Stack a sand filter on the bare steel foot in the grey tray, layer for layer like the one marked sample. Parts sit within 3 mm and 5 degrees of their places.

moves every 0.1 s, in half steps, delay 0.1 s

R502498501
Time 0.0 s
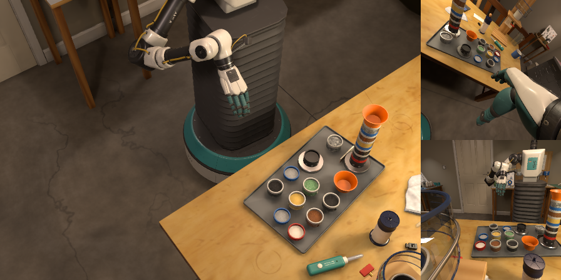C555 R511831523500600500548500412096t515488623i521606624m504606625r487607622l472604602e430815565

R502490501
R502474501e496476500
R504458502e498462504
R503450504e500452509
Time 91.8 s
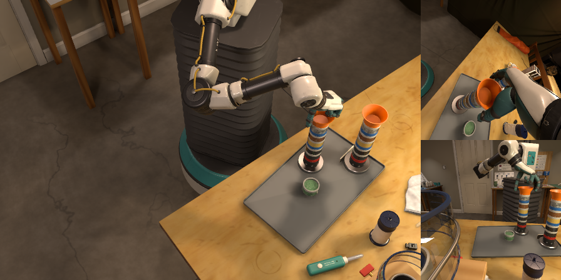C555 R576811489502600499583499555090t515494624i524600625m506599625r490540563l478540557e483786491

R500486504r500500502
R497474510r500500502
R493462528l501500501
R489458548
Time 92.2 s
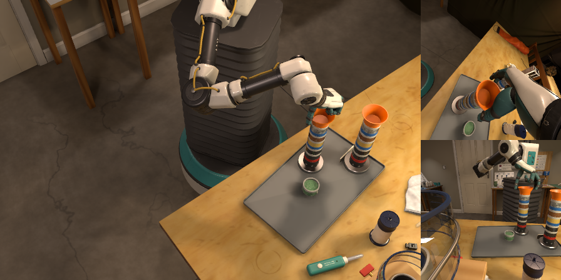C555 R575806492502600499583499555090t515494624i524599625m506599625r490540566l479540559e482783490

R494462578
R504470598
R512480609
R514488604
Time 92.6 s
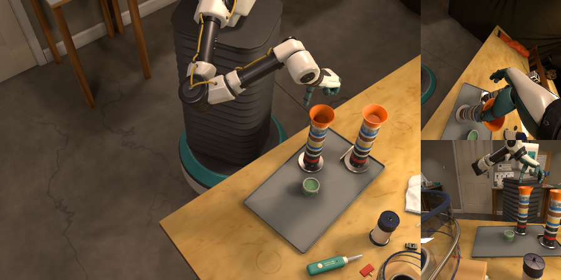C555 R575801508502600499583499555090t515494624i524599625m506599625r490540566l479540559e484785491

R513498590501500503500
R508506572
R505510547501500503500
R502510528
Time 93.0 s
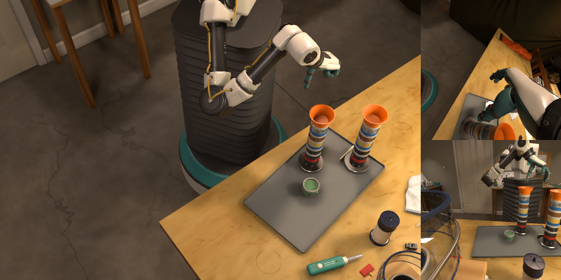C555 R577802522501600499583500555090t515494624i524599625m506599625r490540566l479540559e497804501

R501506512
hold
hold
hold
hold
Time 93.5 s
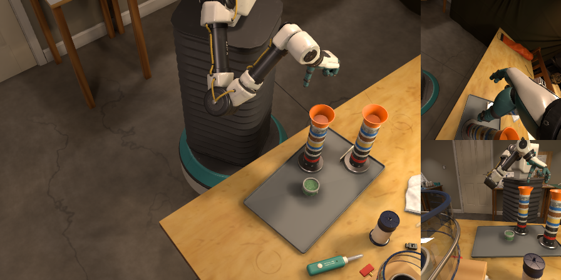C555 R577803524500600499583500555090t515494624i524599625m506599625r490540566l479540559e499807503

hold
hold
R503498504
hold
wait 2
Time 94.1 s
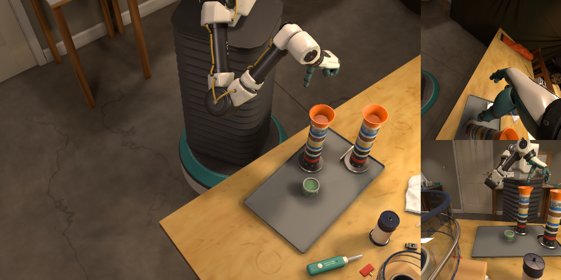C555 R577803524500600499583500555090t515494624i524599625m506599625r490540566l479540559e499807504

hold
hold
hold
hold
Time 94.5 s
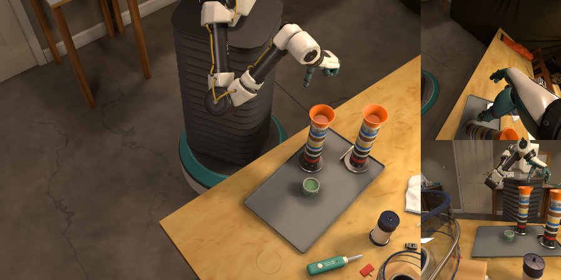C555 R577803524500600499583500555090t515494624i524599625m506599625r490540566l479540559e499807504

hold
hold
hold
hold
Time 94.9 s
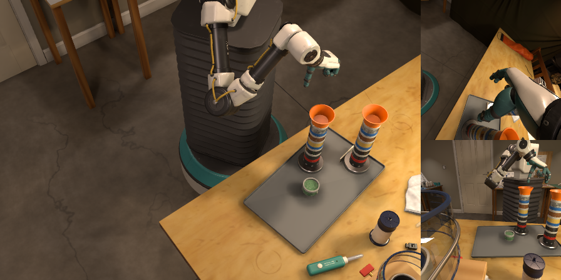C555 R577803524500600499583500555090t515494624i524599625m506599625r490540566l479540559e499807504

done
